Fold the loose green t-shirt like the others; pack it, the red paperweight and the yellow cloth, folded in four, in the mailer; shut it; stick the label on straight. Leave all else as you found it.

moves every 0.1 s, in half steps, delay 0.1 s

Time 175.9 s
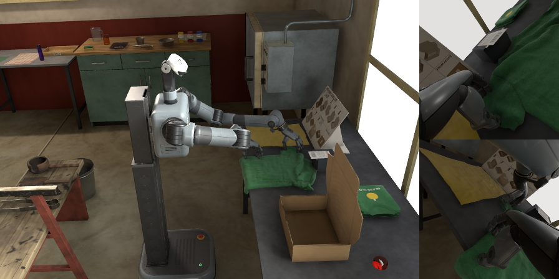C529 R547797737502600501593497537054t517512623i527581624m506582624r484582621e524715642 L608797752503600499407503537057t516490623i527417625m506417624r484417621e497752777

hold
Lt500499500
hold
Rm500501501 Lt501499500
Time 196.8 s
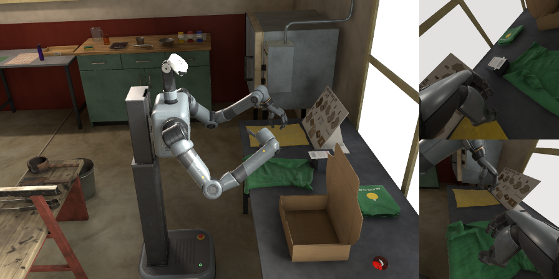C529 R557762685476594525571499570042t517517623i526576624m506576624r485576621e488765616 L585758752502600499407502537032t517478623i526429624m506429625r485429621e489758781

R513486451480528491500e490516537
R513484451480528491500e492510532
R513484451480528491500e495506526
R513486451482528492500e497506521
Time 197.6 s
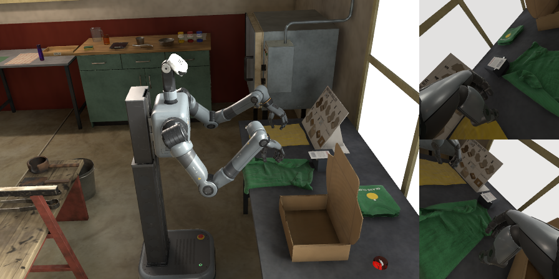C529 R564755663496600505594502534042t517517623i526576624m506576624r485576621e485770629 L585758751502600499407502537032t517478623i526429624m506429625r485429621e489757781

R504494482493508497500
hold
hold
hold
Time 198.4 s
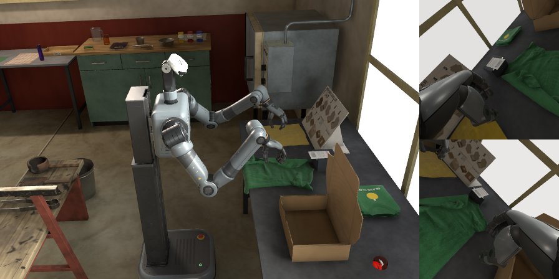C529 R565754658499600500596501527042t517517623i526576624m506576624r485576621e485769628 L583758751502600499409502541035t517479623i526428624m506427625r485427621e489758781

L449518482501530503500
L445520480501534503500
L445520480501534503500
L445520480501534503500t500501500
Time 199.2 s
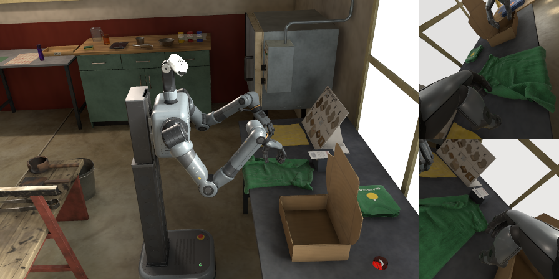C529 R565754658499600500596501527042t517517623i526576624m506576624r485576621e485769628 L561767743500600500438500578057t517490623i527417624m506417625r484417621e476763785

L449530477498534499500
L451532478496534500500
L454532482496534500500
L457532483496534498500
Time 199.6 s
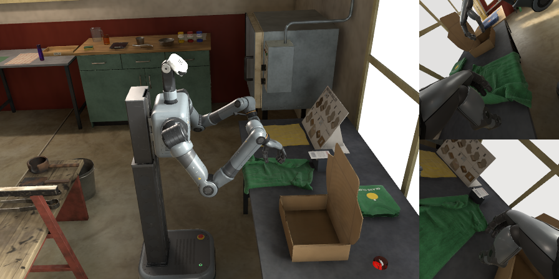C529 R565754658499600500596501527042t517517623i526576624m506576624r485576621e485769628 L549774737501600497463503593057t517490623i527417624m506417625r484417621e467766787

L458534481496532498500
L465528485497526501500
L476518489497518501500
L487508494498510499500
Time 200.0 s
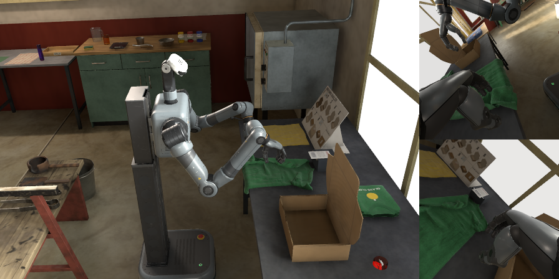C529 R565754658499600500596501527042t517517623i526576624m506576624r485576621e485769628 L542780734501600495481505598057t517490623i527417624m506417625r484417621e463767787

L496504498500504500500
hold
hold
L501504498497504501500t500497500i500503500m500503500r500503500
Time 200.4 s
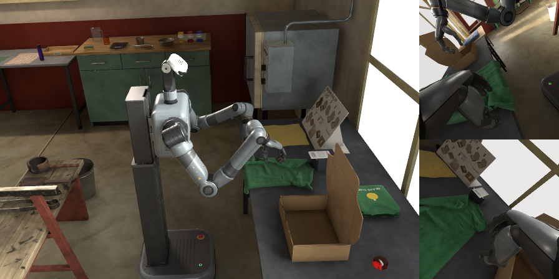C529 R565754658499600500596501527042t517517623i526576624m506576624r485576621e485769628 L541780734501600495483505598057t517490623i527417624m506417625r484417621e463767787

L502510496493508501500t500496500i500502500m500501500r500505500
L503516493489514500500t501485499i499508500m500504499
L504522491486518498500t500497500i500503500m500503500
L505524489485520500500t500490499i499507500m500505500
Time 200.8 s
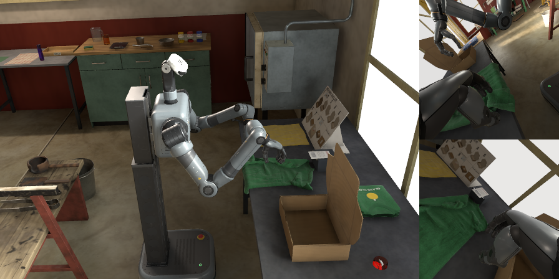C529 R565754658499600500596501527042t517517623i526576624m506576624r485576621e485769628 L542783733501599489491511599044t517481623i526422625m506420624r485421621e463767787

L505524489485520500500t499504500i500499500m500501500
L504526491485520500500
L503526493487516499500m500499500
L501530494494510499500
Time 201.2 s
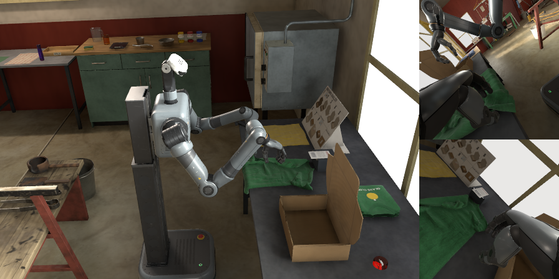C529 R565754658499600500596501527042t517517623i526576624m506576624r485576621e485769628 L542788730498597478505522597045t516483623i526423625m506422624r485421621e465768785

L500534496
L501530498
L501520498
L500510500
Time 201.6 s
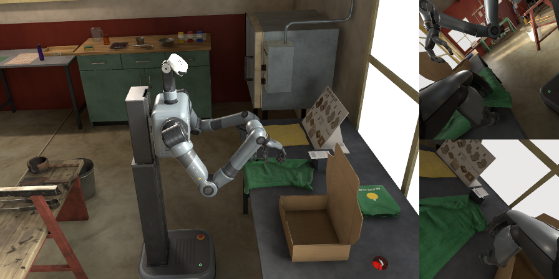C529 R565754658499600500596501527042t517517623i526576624m506576624r485576621e485769628 L543795729498597476508524597046t516484623i526422625m506421624r485421621e465768783

L498504499
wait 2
Lt501501501
hold
L500502500
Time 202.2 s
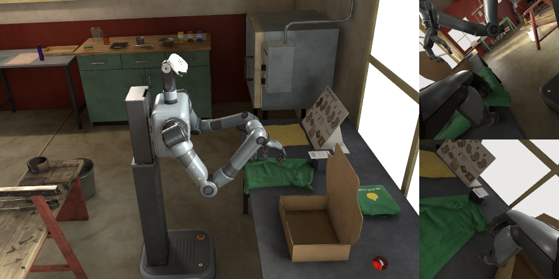C529 R565754658499600500596501527042t517517623i526576624m506576624r485576621e485769628 L543795729498597476508524597046t516484624i526422625m506421624r485421621e465769783

hold
Lt502501500
hold
Lt502502500
hold
R500500500
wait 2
Lt500496500i500504500m500504500r500505500
Lt500495500i500505500m500505500
Lm500505500r500505500
Lt500496500i500505500m500505500r500505500
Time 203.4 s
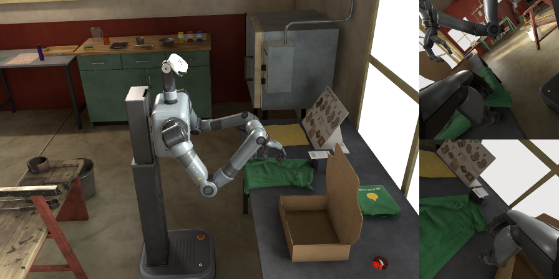C529 R565754658499600500596501527042t517517623i526576624m506576624r485576621e485769628 L543795729498597476508524597040t517482624i526426625m506425624r485426621e465769783

L500502500t500496500i500504500m500505500r500505500
Lt500496500i500504500m500505500r500505500
Lt500496500i500504500m500505500r500506500
Lt500495500i500504500m500505500r500506500
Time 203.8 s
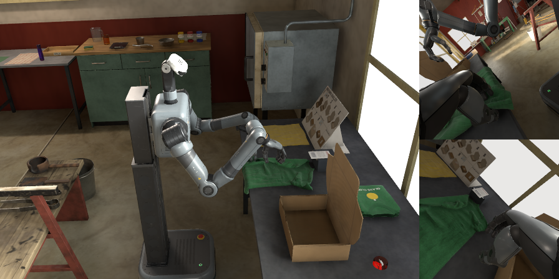C529 R565754658499600500596501527042t517517623i526576624m506576624r485576621e485769628 L542796729498597476508524597030t517478624i526431624m506431624r486432621e465769783

Lt500495500i500504500m500505500r501506500
L501502498t500495500i500504500m500505500r501506500
Lt500495500i500504500m500505500r501506500
L500502500t500495500i500505500m500505500r501506500
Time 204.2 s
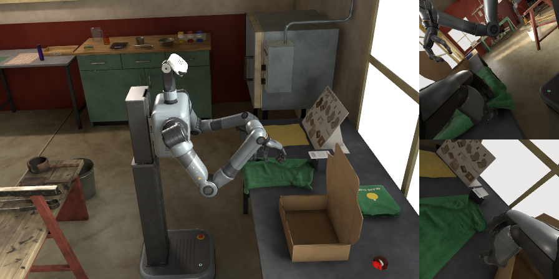C529 R565754658499600500596501527042t517517623i526576624m506576624r485576621e485769628 L543796729498597476508524597020t517473624i525435625m506437624r486438621e465769783

L500504500t500495500i500505500m500505500r501506500
Lt500495500i500505500m500505500r501506499
L498504499t500495500i500505500m500505500r501506499
Lt500495500i500505500m500505500r501506500
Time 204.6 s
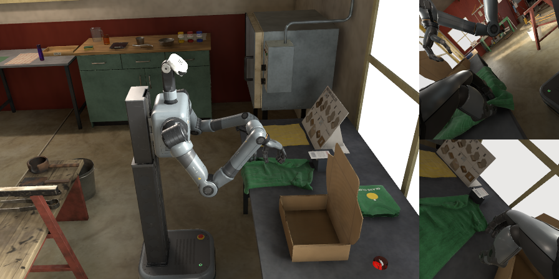C529 R565754658499600500596501527042t517517623i526576624m506576624r485576621e485769628 L543796729498597476508524597007t517466624i525442625m506444625r487447621e465769783

Lt500495500i500505500m500505500
Lt500495500i499505500m500505500r500503500
Lt500495500i499506500m500506500
L501502498t500493499i499507498
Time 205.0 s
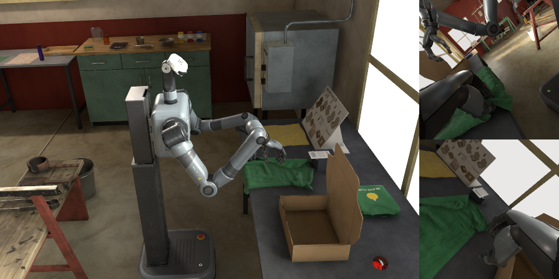C529 R565754658499600500596501527042t517517623i526576624m506576624r485576621e485769628 L542796729498597476508524597000t517462624i524446625m506448625r487452621e465769783

Lt501492498i500506498m500504498
Lt502478492i499513495m500508495
Lt504466485i498519492m500511494
Lt505461481i498522490m500513493
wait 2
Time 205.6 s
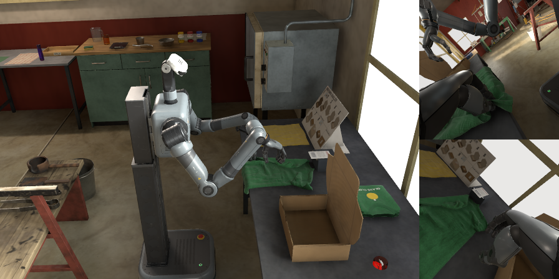C529 R565754658499600500596501527042t517517623i526576624m506576624r485576621e485769628 L542796729498597476508524597000t516461625i524449625m506450626r487452621e465769783

hold
hold
L500504500
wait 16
L498496504
L495488506
L492478514
L487476518499498502500
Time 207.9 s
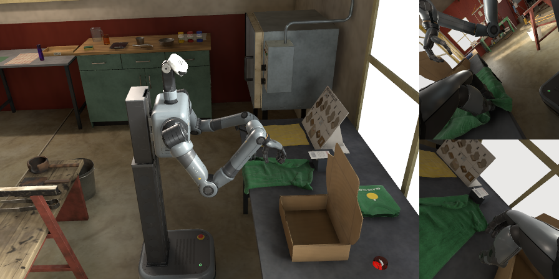C529 R565754658499600500596501527042t517517623i526576624m506576624r485576621e485769628 L542794730498597476508524597000t516461625i524449625m506450626r487452621e464768784

L482484525499496502500
L478492530500494500500
L477494527502494501500
L478490521504492500500
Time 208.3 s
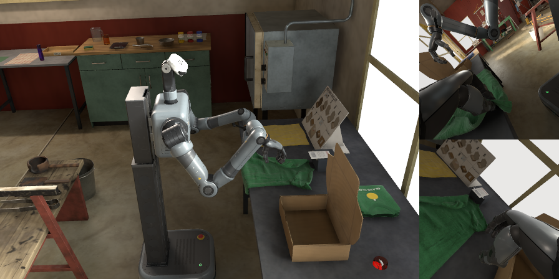C529 R565754658499600500596501527042t517517623i526576624m506576624r485576621e485769628 L537791736498597476504524597000t516461625i524449625m506450626r487452621e458768787

L483482503513490499500
L491474485522488499500
L495474472526488501500
L498480464526490501500
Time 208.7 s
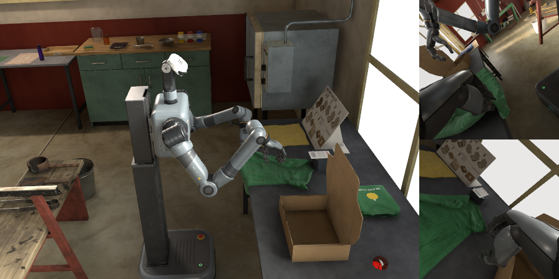C529 R565754659499600500596501527042t517517623i526576624m506576624r485576621e485769628 L535788735500599488497512599000t516461624i524449625m506450626r487452621e456767789

L500486461525490502500
L500490461527488503500
L499494458528488501500
L500496456528490501500
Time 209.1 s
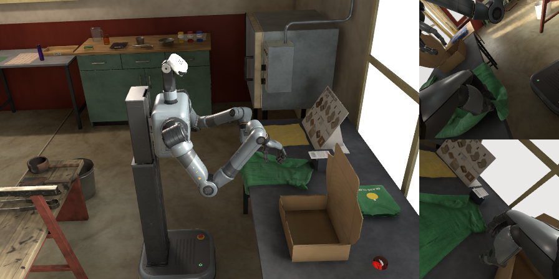C529 R565754658499600500596501527042t517517623i526576624m506576624r485576621e485769628 L535785728498600508489492599000t516461624i524449625m506450626r487452621e463766788

L502502457527490503500
L503506460527488503500
L503508460526488505500
L502510457526490505500
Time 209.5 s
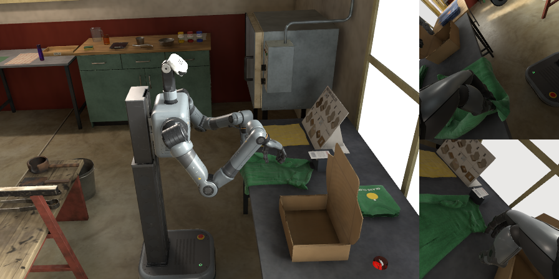C529 R565754658499600500596501527042t517517623i526576624m506576624r485576621e485769628 L535786718493595530481469593000t515460624i524449625m506449626r487452621e477764783

L503514460524490504500e551488468
L504518462524490504500e554480478
L502524466522490505500e554474482
L502526470522492505500e550472481
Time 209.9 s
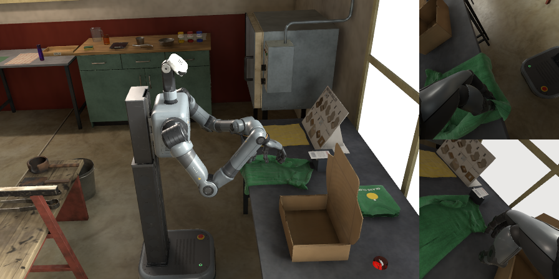C529 R565754658499600500596501527042t517517623i526576624m506576624r485576621e485769628 L536789711487588545477453585000t515460624i524449625m506449626r487452621e486762778

L502522477517492505500e540476483
L503516484512494503500e528484486
L501508492e514492493
hold
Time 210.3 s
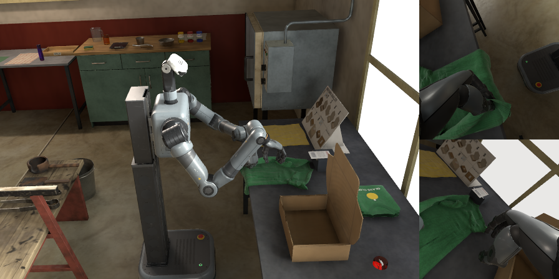C529 R565754658499600500596501527042t517517623i526576624m506576624r485576621e485769628 L536793707482582554474443578000t515460624i524449625m506449626r487452621e495757774

L498500499500500500500
hold
L500500500
hold
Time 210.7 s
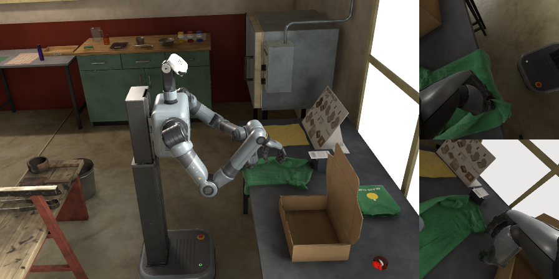C529 R565754658499600500596501527042t517517623i526576624m506576624r485576621e485769628 L536793707482582555474443578000t515460624i524449625m506449626r487452621e495756774

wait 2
L499504497t506466483i498519491m500512493r500499500
L501510494t504482492i500503499m500500497r499492501
Lt502507498i501486501m500488499r498482501
Lt502520500i502479500m500480499r498479500
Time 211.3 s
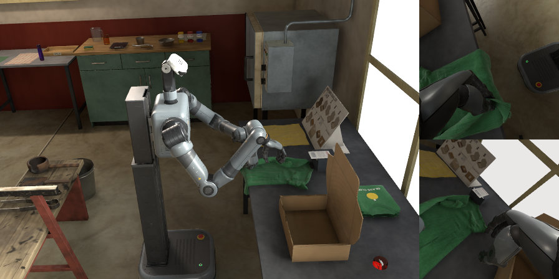C529 R565754658499600500596501527042t517517623i526576624m506576624r485576621e485769628 L536794706482582554474443578000t515460624i524448625m506448626r487450621e495757774

Lt502524500i502480498m500481499
Lt500516500i501488498m500488499r499491499
Lt500505500i500496500r500495500
hold
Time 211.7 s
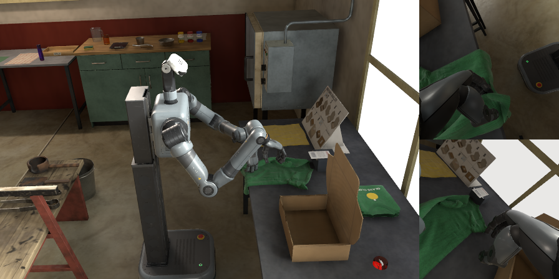C529 R565754658499600500596501527042t517517623i526576624m506576624r485576621e485769628 L536794706482582554474443578035t517480623i526428624m506429624r485429621e495757774

Lm500497501
Li500499500
Li500498500
hold
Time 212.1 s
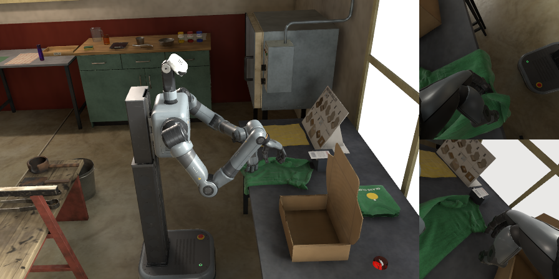C529 R565754658499600500596501527042t517517623i526576624m506576624r485576621e485769628 L536794706482582554474443578036t517480624i526428625m506427624r485427621e495757774

hold
L500492496m500497501e510490502
L499480488e523476503
L501466483498498499500e531466505
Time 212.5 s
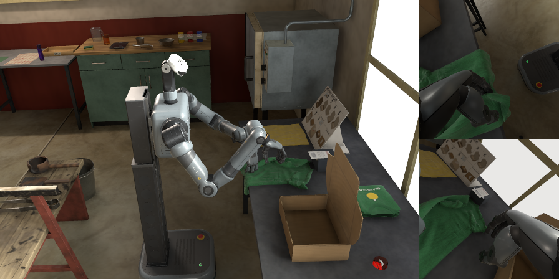C529 R565754658499600500596501527042t517517623i526576624m506576624r485576621e485769628 L536793706482582554474443578037t517480624i526426625m506426625r485427621e496756774

L504456482495496498500i500501500m500501500e530464507
L507456484486492496500m500502500e514476513
L509464489479488493500m500502499
L511470494476484489500
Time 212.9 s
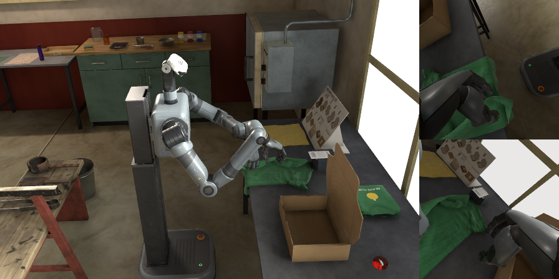C529 R565754658499600500596501527042t517517623i526576624m506576624r485576621e485769628 L537784701482586548470449580037t517480624i526427625m506426625r485427621e501749777

L511470494476484489500
L511470494476484489500
L514472493476486489500
L514472493477484488500
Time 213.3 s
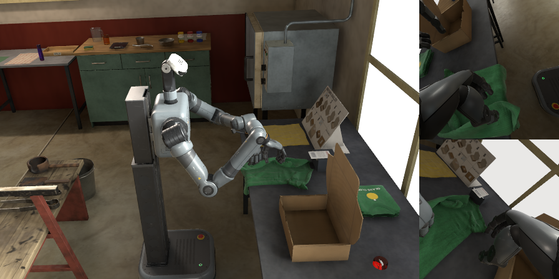C529 R565754658499600500596501527042t517517623i526576624m506576624r485576621e485769628 L540779700484593532458464583037t517480624i526427625m506427624r485427621e497751780

L513474495479482488500
L515476496482480487500
L516476494483480488500e477522498
L516478494483478488500e474526495
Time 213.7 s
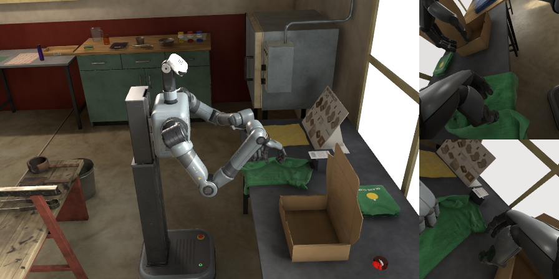C529 R565754658499600500596501527042t517517623i526576624m506576624r485576621e485769628 L543773698490598515444482581037t517480624i526427625m506427624r485427621e493753783

L515480496484478486500e477522498
L512482497485482489500
L508486497489488491500
L505492498494494495500
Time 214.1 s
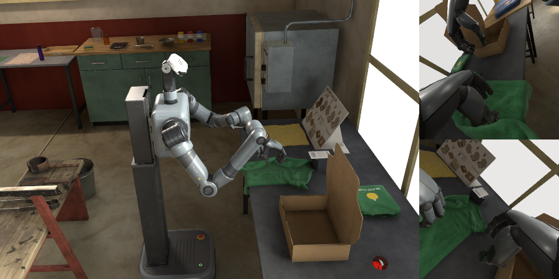C529 R565754658499600500596501527042t517517623i526576624m506576624r485576621e485769628 L546769697497600503432496573037t517480624i526427625m506427624r485427621e488758782

hold
hold
L502500516
L502498534
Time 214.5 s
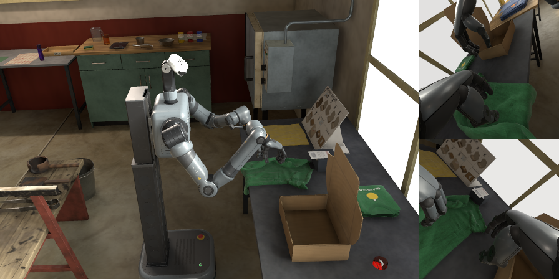C529 R565754658499600500596501527042t517517623i526576624m506576624r485576621e485769628 L547768696500600500429500571037t517480624i526427625m506427624r485427621e487759782

L505496553
L506496566500498500500
L507494573
L508494576
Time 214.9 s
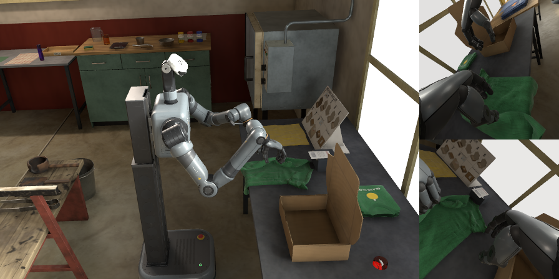C529 R565754658499600500596501527042t517517623i526576624m506576624r485576621e485769628 L548767707500600500429500571037t517480624i526427625m506427624r485427621e482757788

L508496576
L507496573
L507496573
L506494570
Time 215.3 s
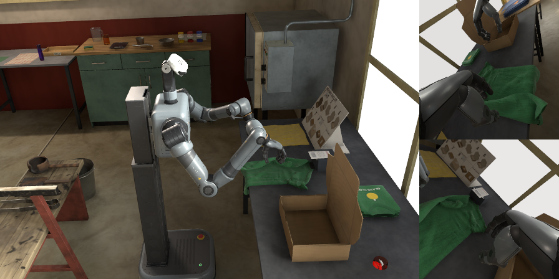C529 R565754658499600500596501527042t517517623i526576624m506576624r485576621e485769628 L550766723500600499429500570037t517480624i526427625m506427624r485427621e474755797

L507496558
L505498542
L503498523
hold
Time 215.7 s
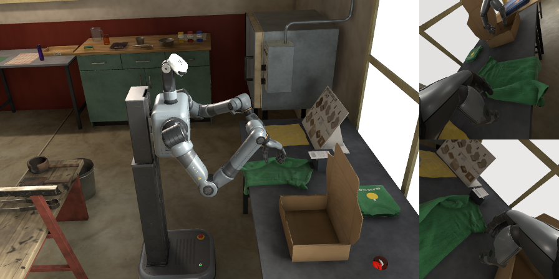C529 R565754659499600500596501527042t517517623i526576624m506576624r485576621e485769628 L551765735500600499429500571037t517480624i526427625m506427624r485427621e468752802

hold
hold
hold
R502500501499498497500
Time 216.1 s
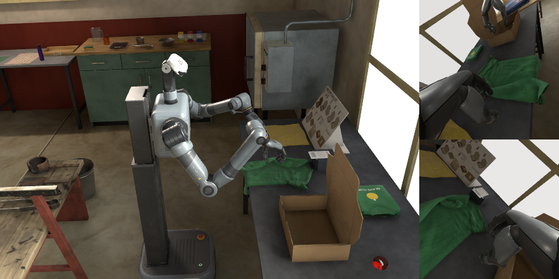C529 R565754658499600500596501527042t517517623i526576624m506576624r485576621e485769628 L551765736500600500429500570037t517480624i526427625m506427624r485427621e468752802

R503498503498492495500
R506498505497486492500
R508496508495482487500
R510496511494478484500
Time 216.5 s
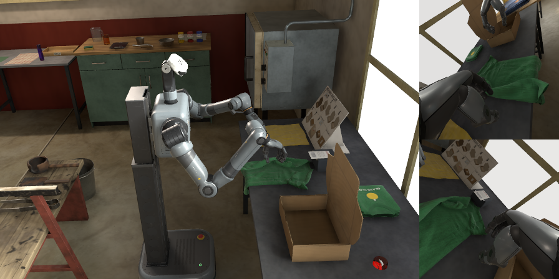C529 R566754659504600498594497534042t517517623i526576624m506576624r485576621e485769627 L551765736500600500429500570037t517480624i526427625m506427624r485427621e468752802

R511494514493474482500
R515490515491468476500
R515488520491464472500
R515488524488462468500e488500477
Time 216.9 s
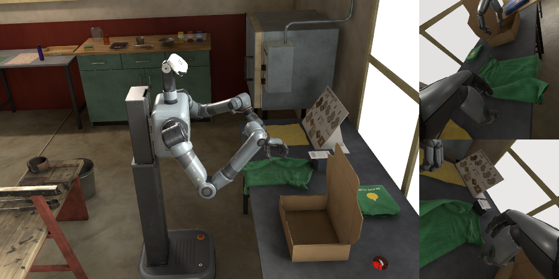C529 R570751663524597494581484557042t517517623i526576624m506576624r485576621e483770625 L551765736500600500429500570037t517480624i526427625m506427624r485427621e468752802

R515486526487460466500e488498473
R516480529488458462500e486500472
R515476531489458456500e486500472
R512472532488460453500e483500470
